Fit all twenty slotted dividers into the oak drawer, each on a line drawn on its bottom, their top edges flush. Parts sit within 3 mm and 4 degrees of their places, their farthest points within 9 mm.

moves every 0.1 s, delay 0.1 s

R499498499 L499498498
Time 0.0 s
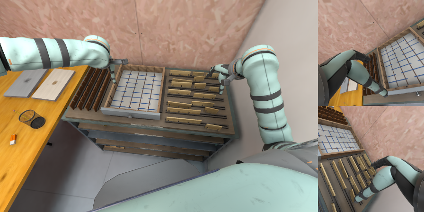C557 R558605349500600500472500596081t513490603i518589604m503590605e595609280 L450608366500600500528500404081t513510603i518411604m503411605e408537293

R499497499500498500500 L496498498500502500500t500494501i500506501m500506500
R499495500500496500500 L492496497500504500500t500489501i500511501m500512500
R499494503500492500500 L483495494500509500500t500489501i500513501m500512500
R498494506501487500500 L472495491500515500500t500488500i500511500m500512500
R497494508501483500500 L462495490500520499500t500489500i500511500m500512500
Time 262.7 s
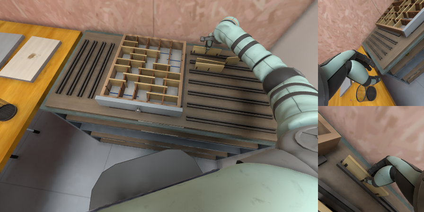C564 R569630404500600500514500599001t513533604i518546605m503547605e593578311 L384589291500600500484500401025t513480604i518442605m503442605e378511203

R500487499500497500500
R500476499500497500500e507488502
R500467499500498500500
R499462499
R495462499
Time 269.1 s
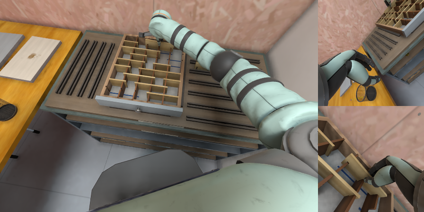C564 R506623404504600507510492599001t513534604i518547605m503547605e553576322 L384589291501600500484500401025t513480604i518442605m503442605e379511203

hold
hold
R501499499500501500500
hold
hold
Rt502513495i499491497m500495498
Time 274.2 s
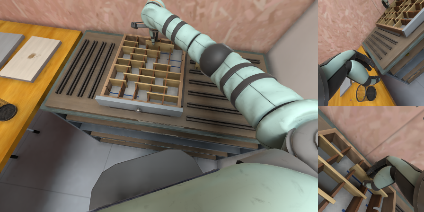C564 R501618401499600495514505599017t513525604i518554605m504554605e547572323 L384589291501600500484500401025t513480604i518442605m503442605e379511203

R507503497
R502504498i500500501
R501506499
R501507499
R501507499
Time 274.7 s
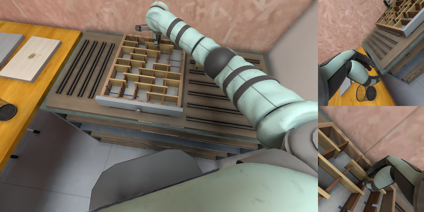C564 R502622401499600495514505599017t513525604i518554606m504554605e548573322 L384589291501600500484500401025t513480604i518442605m503442605e379511203

R501504499
R501501499
hold
hold
hold
Ri500500499
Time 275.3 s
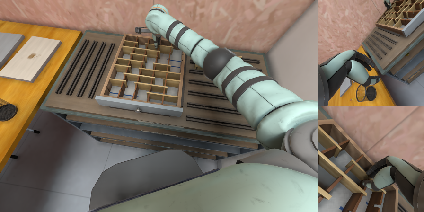C564 R502623401499600495514505599017t513525604i518554606m504554605e547574322 L384589291501600500484500401025t513480604i518442605m503442605e379511203

hold
R502495498t500496500i500504499m500504500
R502488498i500504500e504495503
R510480497500499500500
R524474496500498500500
R540475494501497501500
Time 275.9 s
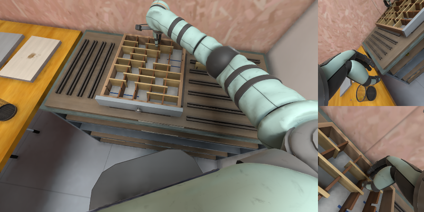C564 R504619401500600495514505599024t513521604i518557605m504558605e551573323 L384589290501600500484500401025t513480604i518442605m503442605e379511203

R554481491501496501500
R562488490501495500500
R564494490500494500500
R564497490500494500500e554497482
R564498490501495500500
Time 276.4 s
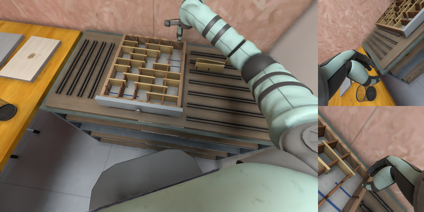C564 R535610396499600497504503600025t513521604i518558605m504558605e586575316 L384589291501600500484500401025t513480604i518442605m503442605e378511203

R564499490501495500500
R563499490500494500500
R563499490500495500500
R563501491501495500500
R560505491501495500500
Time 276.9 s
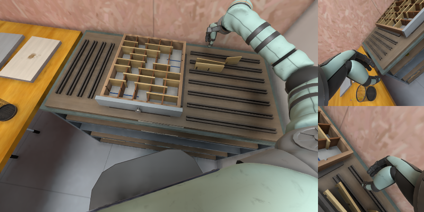C564 R570611391499600499494501600025t513521604i518558605m504558605e609571302 L384589291501600500484500401025t513480604i518442605m503442605e378511203

R556510491501495500500
R546515492501496499500
R533519495500498499500
R520518497500499500500
R508514498
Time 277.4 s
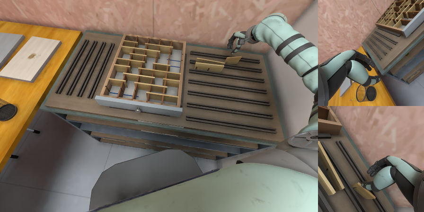C564 R593618388500600500487500599025t513521604i518558605m504558605e616570295 L384589291500600500484500401025t513480604i518442605m503442605e378512203

R502508498
hold
hold
R499499499
hold
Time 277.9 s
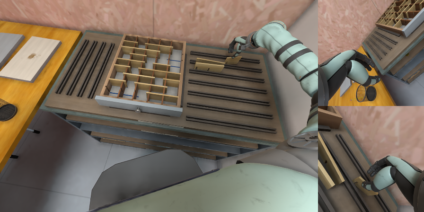C564 R596622388500600500486500599025t513521604i518558605m504558605e616572294 L384589291500600500484500401025t513480604i518442605m503442605e378511203

R500501499t500505500i500497500m500495499
R500505499m500495499
R500510499i500497500m500495500
R500512499t500504500i500497500m500496500
R500511499t500503500i500497500m500496500
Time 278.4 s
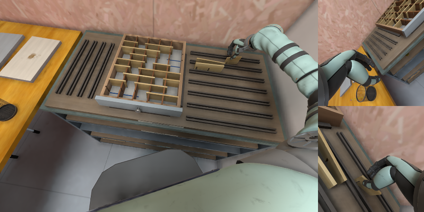C564 R596627388499600500486500599015t513526604i518554605m504553605e615574294 L384589291500600500484500401025t513480604i518442605m503442605e378511203

R500508499t500503500i500496500m500495500
R500504499t500504500i500496500m500496500
R500501499i500496500m500495500
Rt500504500i500496500m500495500
Rt500504500i500496500m500495500
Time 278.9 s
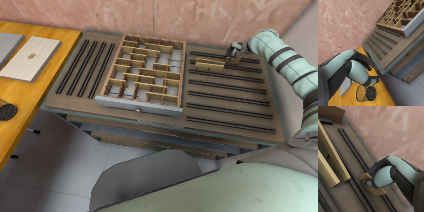C564 R596630388500600500486500599005t513530605i518548605m504546606e614576294 L384589291500600500484500401025t513480604i518442605m503442605e378511203

Rt500499500i500496500m500501500
Rt500502499i500499500m500499499
Rt500509497i500497498m500496498
Rt501517494i499493496m500494497
Rt502520492i499489495m500493497
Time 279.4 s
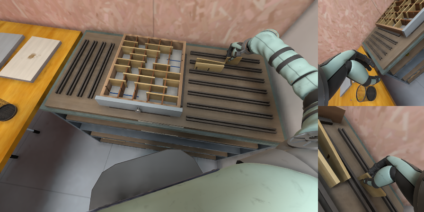C564 R596630388500600500486500599002t513532604i517547605m503545605e614576294 L384589291500600500484500401025t513480604i518442605m503442605e378511203

hold
Rm501493497
R499499499t501517493
hold
R499498499
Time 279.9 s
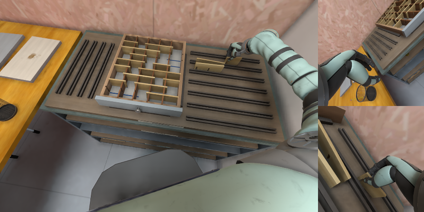C564 R595630388500600500486500599001t513533604i517546605m504545605e614576294 L384589291500600500484500401025t513480604i518442605m503442605e378511203

hold
hold
Rt502517493
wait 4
Rt501517493
hold
hold
hold
R500494499500498500500
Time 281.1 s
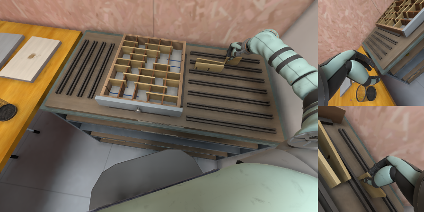C564 R595630388500600500486500599001t513532604i517546605m504545605e614576294 L384589291500600500484500401025t513480604i518442605m503442605e378511203

R500489499500496500500
R500480499500496500500
R500472499500497500500
R500466499500498500500
R498462499
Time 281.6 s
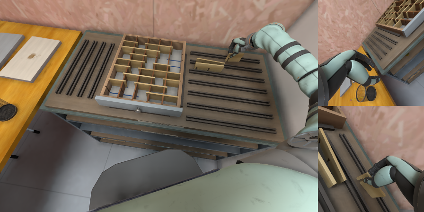C564 R595622388500600500481500598001t513532604i517546605m504545605e616572294 L384589291500600500484500401025t513480604i518442605m503442605e378511203

R486466499500501500500
R472473500500503500500
R458482502501505500500
R448488502501505500500
R443493502501505500500
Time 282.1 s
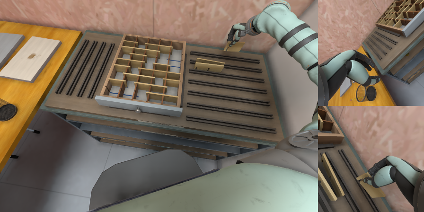C564 R581607389500600501486499599001t513532604i517546605m504545605e614566299 L384589291500600500484500401025t513480604i518442605m503442605e378512203

R442497502501506500500
R442499502501506500500
R442500502502506500500
R442501501502506500500
R443502501501506500500
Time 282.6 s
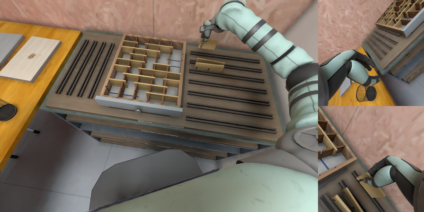C564 R549606390501600503497497600001t513532604i517546605m504545605e597573311 L384589291500600500484500401025t513480604i518442605m503442605e378511203

R446504501501506501500
R450505501502505501500
R460506501502504500500
R471508501501503500500
R483509500
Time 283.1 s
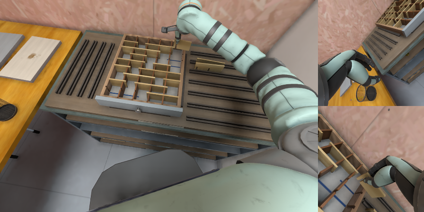C564 R523610391502600505507495600001t513532604i517546605m504545605e577577318 L384589291500600500484500401025t513480604i518442605m503442605e379511203

R494508499
hold
hold
R502499499500501500500
R501499499
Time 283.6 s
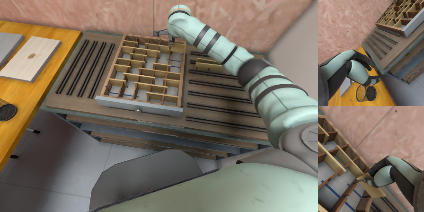C564 R519613391501600505507495600001t513532604i517546605m504545605e575579318 L384589291500600500484500401025t513480604i518442605m503442605e378511203

hold
R501499499500499500500
R501501499499496499500
R501504499498493499500
R501503499498494499500
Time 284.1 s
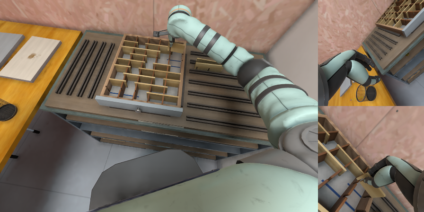C564 R519614391502600504506495600001t513532604i517546605m504545605e575579318 L384589291501600500484500401025t513480604i518442605m503442605e379511203

R501502499499496499500
R500502499
R501503499
R502502499
R502502499
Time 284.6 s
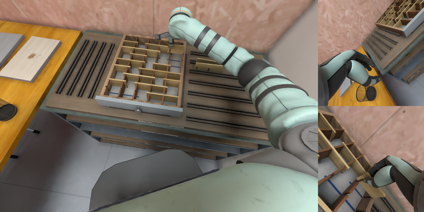C564 R519616391503600503499497600001t513532604i517546605m504545605e575579318 L384589291501600500484500401025t513480604i518442605m503442605e379511203

hold
hold
hold
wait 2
R502499499
hold
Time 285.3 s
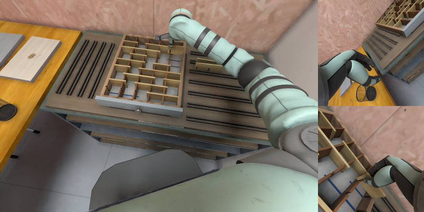C564 R520617391503600503499497600001t513532604i517546605m504545605e576579318 L384589291501600500484500401025t513480604i518442605m503442605e378511203

hold
hold
R501501500499500500500
R501504500
R501507499
R501510499
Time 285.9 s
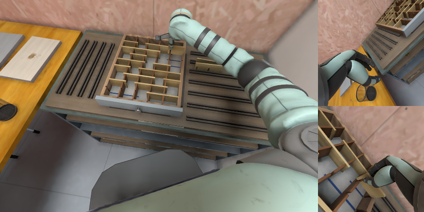C564 R520618391503600502499498600000t513533604i517546605m504545605e575579318 L384589291501600500484500401025t513480604i518442605m503442605e378511203

R501511499
R501511499
R501510499
R501508499
hold
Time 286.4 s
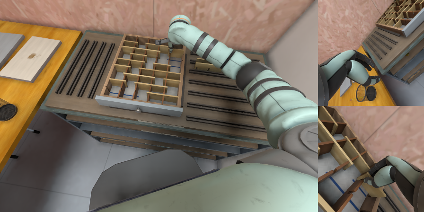C564 R520623392503600502499498600000t513532604i517546605m504545605e575581317 L384589291501600500484500401025t513480604i518442605m503442605e378511203

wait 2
Rt501509497i500495498m500497498
R501500499t500500501i500499500m500499500
Rt500499500i500501500m500501500
R501498499t500498500i500502500m500502500
R502492499500500499500i500502500m500502500
R501485499t500497500i500503500m500503500
R501484498499501501500t500494500i500505500m500507500
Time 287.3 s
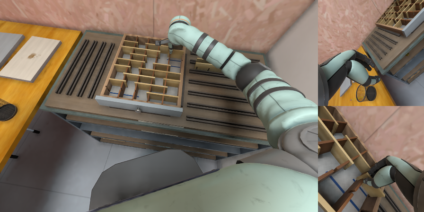C564 R520621391504600502499498600006t513530605i517549605m504547606e575580317 L384589291501600500484500401025t513480604i518442605m503442605e379511203

R501488497499503501500
R502492496498505501500t499497500
R502496495497506502500
R502498494497507502500
R502499494497508502500
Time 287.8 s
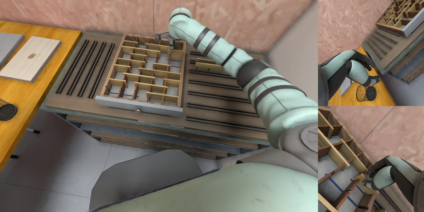C564 R520617389501600498507502600017t513525605i517554605m504554606e575580318 L384589291501600500484500401025t513480604i518442605m503442605e378511203

R502501495497506502500
R502504497
R502506499500501500500
R501507499i501500501
R501509499i501501501
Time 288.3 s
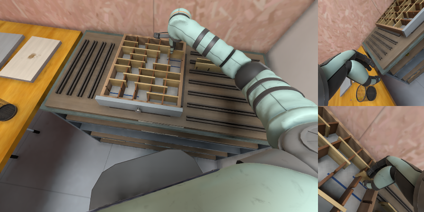C564 R521619388499600495514505599016t512525605i517553605m504553605e574581317 L384589291501600500484500401025t513480604i518442605m503442605e378511203

R501510499
R501510499m499501500
R501508499
R501506499i500502500m499502500
hold
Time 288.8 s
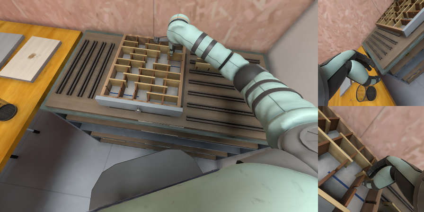C564 R521623388499600495514505599017t512525605i518553605m503554605e573583317 L384589291501600500484500401025t513480604i518442605m503442605e378511203

Ri500503501
Rm500501501
Rm501501501
hold
Rt500498500i500506500m501503500
R501497500t500496500i500508500m500505500
R502489499i501509500m500506500
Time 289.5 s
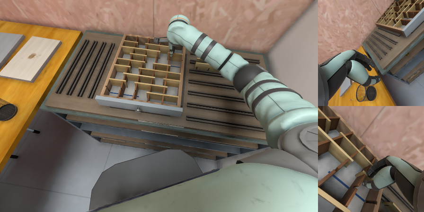C564 R521623388499600495514505599019t512524605i518555605m504555605e573583317 L384589291501600500484500401025t513480604i518442605m503442605e378512203

R509480498i500503500m500502500e510491503
R520476496501501500500i500498500
R536480494m500498500
R549486493501502500500
R556493493502503500500
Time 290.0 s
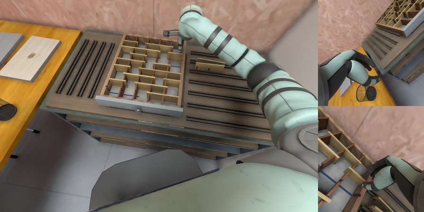C564 R535613386499600497516503599025t512521605i518558605m504558605e587579314 L384589291501600500484500401025t513480604i518442605m503442605e379511203

R556499493
R551504493501502499500
R545508493501502499500
R533513495501502500500
R522516497501501500500
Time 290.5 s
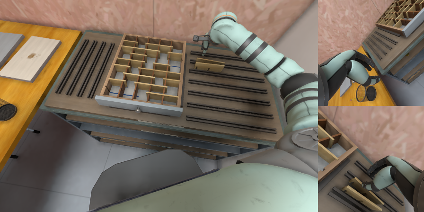C564 R559616383499600499520501598025t512521605i518558605m504558605e603577305 L384589291501600500484500401025t513480604i518442605m503442605e378511203

R512514498
R504510499
R500504499
hold
hold
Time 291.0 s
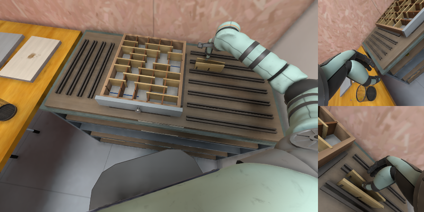C564 R563622383499600500520500598025t512521605i518558605m504558605e606578301 L384589291501600500484500401025t513480604i518442605m503442605e378511203

R501504499t500505500i500495500m500495500
R502509499500501499500
R501512499t500505500i500495500m500495500
R501512499t500505500i500495500m500495500
R501509499t500505500i500495500m500495500
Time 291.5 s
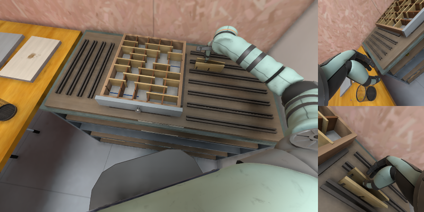C564 R564627383500600500521500598015t512526605i518553605m504552605e605580301 L384589291500600500484500401025t513480604i518442605m503442605e378511203

R500506499t500505500i500495500m500495500
R500503499t500505500i500495500m500495500
Rt500505500i500495500m500495500
R500499499t500501500i500494500m500499500
Rt501506498i500497499m500498499
